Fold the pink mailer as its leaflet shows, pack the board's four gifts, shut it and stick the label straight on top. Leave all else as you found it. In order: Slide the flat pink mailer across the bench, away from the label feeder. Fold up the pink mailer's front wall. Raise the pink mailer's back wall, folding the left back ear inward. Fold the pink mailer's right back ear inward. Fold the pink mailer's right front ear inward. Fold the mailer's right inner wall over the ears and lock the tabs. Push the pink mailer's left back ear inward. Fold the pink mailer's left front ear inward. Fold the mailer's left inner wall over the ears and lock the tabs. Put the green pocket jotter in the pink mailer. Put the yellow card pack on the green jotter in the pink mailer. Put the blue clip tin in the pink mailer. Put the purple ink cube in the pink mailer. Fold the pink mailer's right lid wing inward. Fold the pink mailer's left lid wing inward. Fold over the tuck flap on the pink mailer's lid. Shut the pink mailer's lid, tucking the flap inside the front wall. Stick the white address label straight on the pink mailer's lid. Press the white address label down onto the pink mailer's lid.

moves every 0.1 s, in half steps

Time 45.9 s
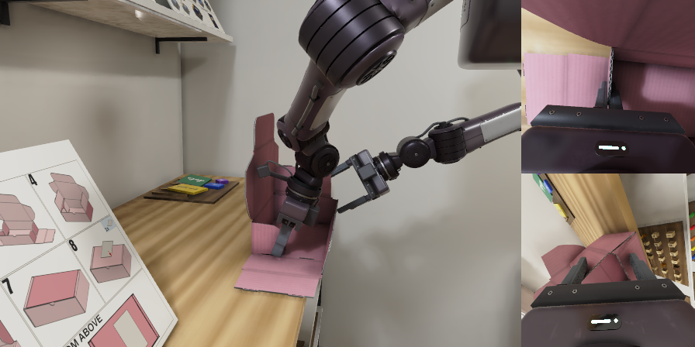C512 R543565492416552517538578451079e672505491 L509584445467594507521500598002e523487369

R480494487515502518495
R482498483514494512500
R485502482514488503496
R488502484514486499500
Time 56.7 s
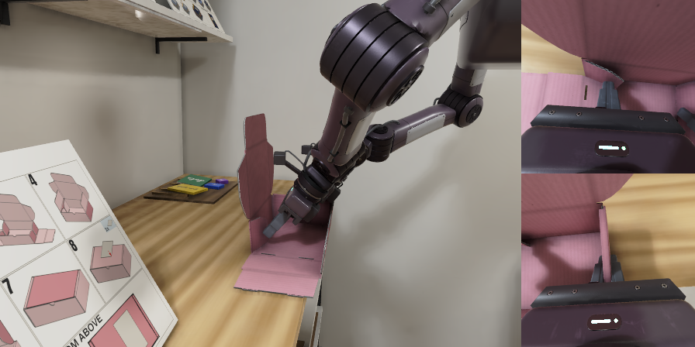C512 R524582499444582513523500597009e634510526 L504578457442578523524489597000e530493366

L502496501
L529472498501502494500
L558444491502502485500
L566434473501502482500
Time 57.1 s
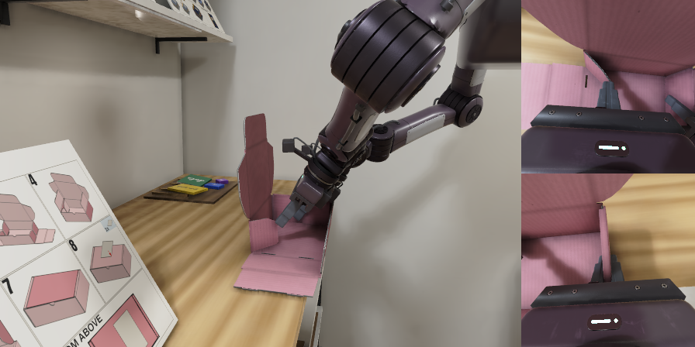C512 R524582499444582513523500597009e634510526 L512570456448582524524487596000e532493360

L558436454501504482500e540494428
L549444438501504482500e544486421
L540456424501502482500e545476420
L529484411501502482500
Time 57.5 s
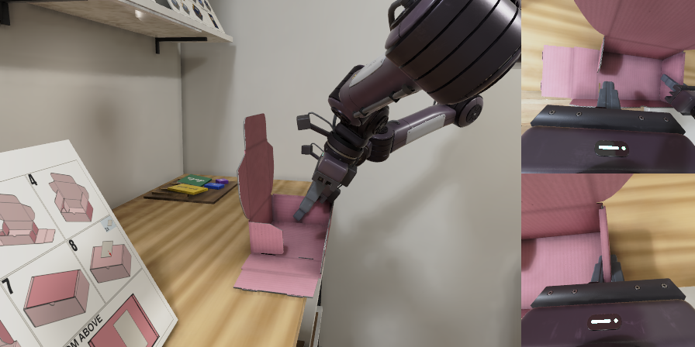C512 R524582499444582513523500597009e633510526 L523558441460587527524482595000e541490344

L517510404501504482500
L510524400501504482500
L511528403501502482500
L525538418502502480500
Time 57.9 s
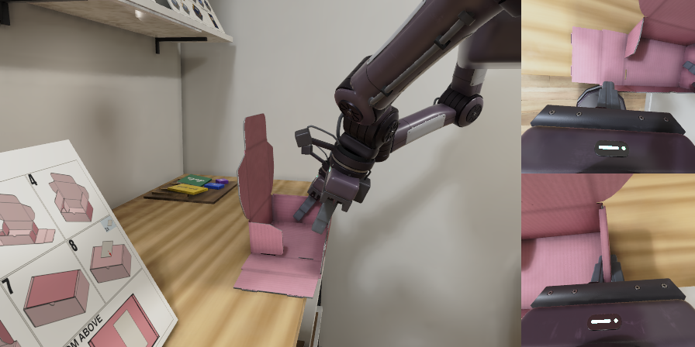C512 R524582499444582513523500597009e633510526 L526563420472592528524478595000e546473328

L541552438502504480500
L553562470501504482500
L557564504500504484500
L538548551500502488500
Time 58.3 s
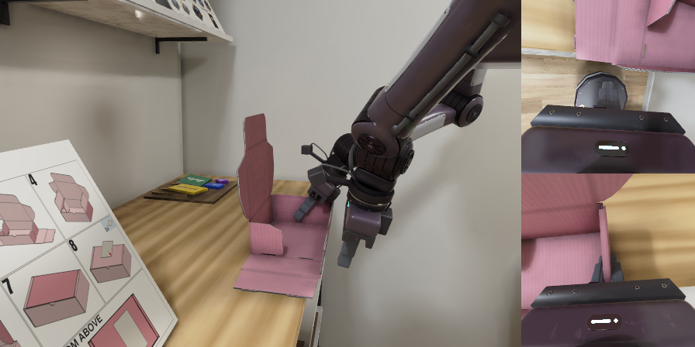C512 R524582499444582513523500597009e633510526 L537577416485594530523474594000e549472326

L507528582
L463510571496500500500
L431498546492500502500
L426492546489500503500e465536558
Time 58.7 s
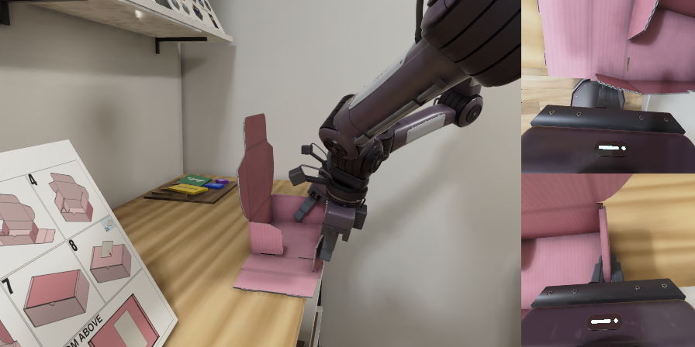C512 R524582499444582513523500597009e633510526 L529578429485595526523478595000e546486336

L440494558486500504500e462546575
L467496575486500504500e470554591
L497498583486500504500
L531500575489500503500
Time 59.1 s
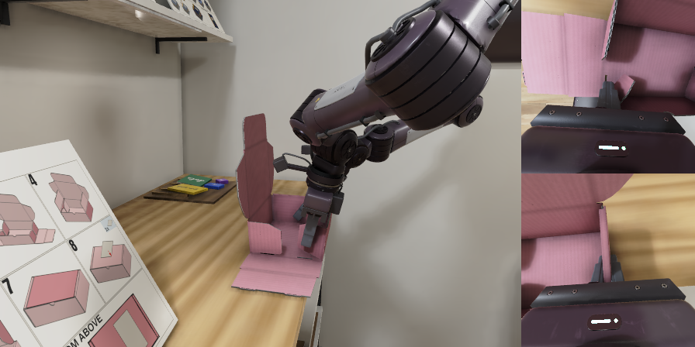C512 R524582499444582514524500597009e634510526 L524577445482597517524487596000e540496354

L551494561495500504500
L523462533504508509500
L485428506511516518500e484470468
L484422480515520522500
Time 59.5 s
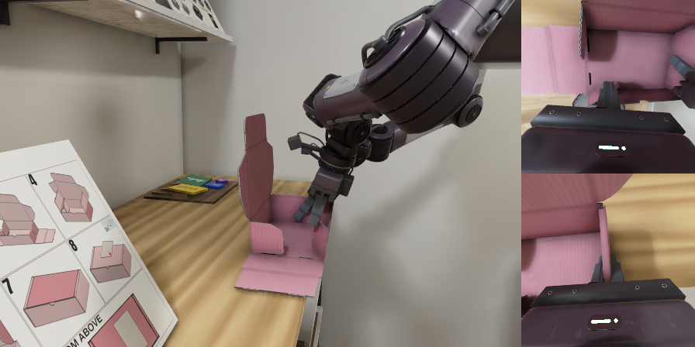C512 R524582499444582513523500597009e633510526 L527567450474594523533486594000e539498358

L505438462515522522500
L525470452515518518500
L534496448513514514500
L535508446509512512500
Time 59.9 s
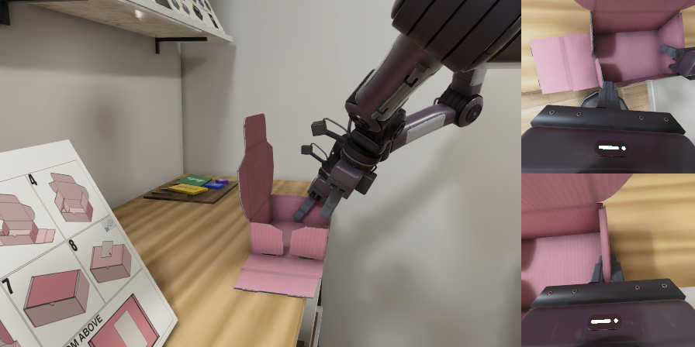C512 R524582499444582513523500597009e633510526 L533561439467587535546482587000e540483338

L534510443509512512500
L534512439510514515500e538462448
L534514434513514518500e542470454
L538522425514516519500
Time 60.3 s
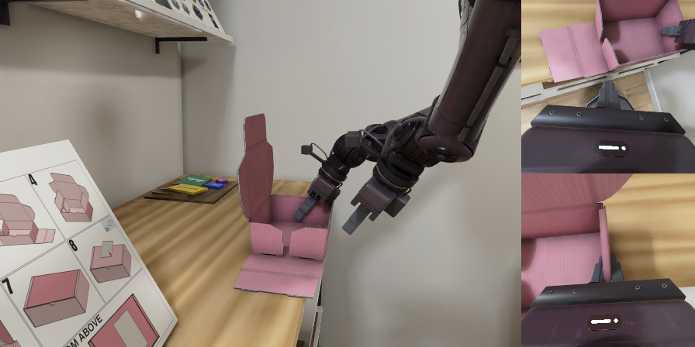C512 R524582499444582513523500597009e633510526 L541564425462580546557481580000e547474327

L533532420515518522500
L512552424514520524500
L490570435515520522500
L475580450516520520500
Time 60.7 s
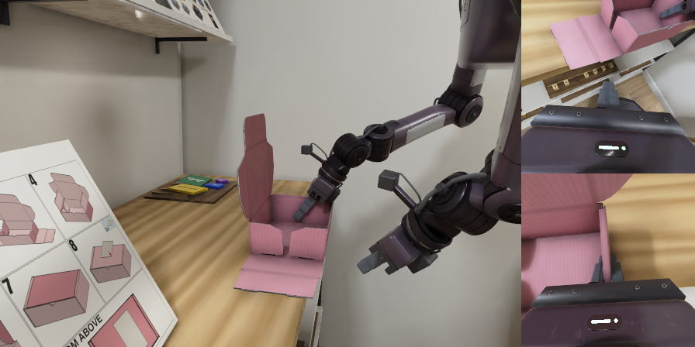C512 R524582499444582513523500597009e633510526 L543577408457567561572484568000e552471324

L463584463514518519500
L446578490509512512500
L440566512504504505500
L460538514
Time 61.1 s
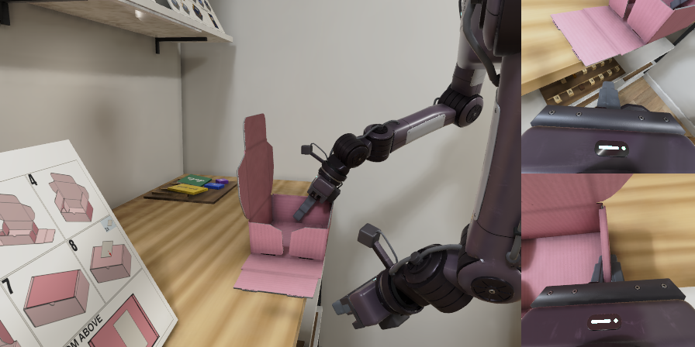C512 R524582499444582513523500597009e634510526 L532592407457559568578486561000e552482329

hold
hold
hold
hold
hold
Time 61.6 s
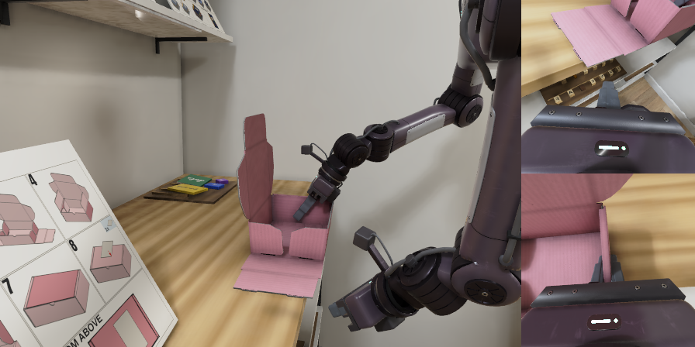C512 R524582499444582513523500597009e633510526 L532593407457559568578486562000e552483330

L495502504
hold
L495502504
hold
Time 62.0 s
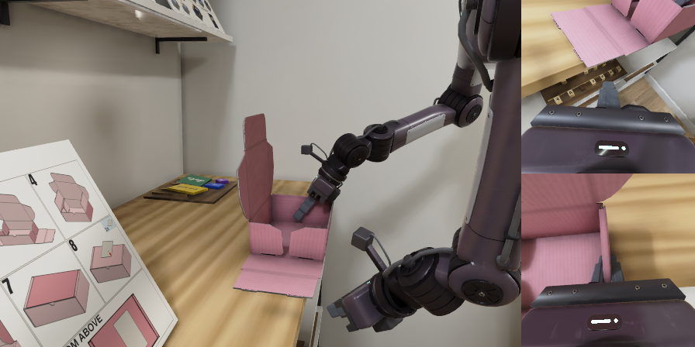C512 R524582499444582513523500597009e633510526 L531593407457559568578486562000e552484330

hold
hold
L470498517
L441494531
L447470530
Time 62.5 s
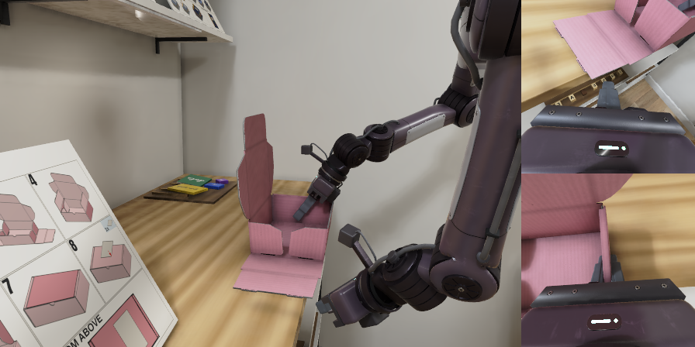C512 R524582499444582513523500597009e633510526 L525592410457559568577486562000e551484331

L469442519e481458485
L481424517
L479414525501500503500
L492424530498502495500
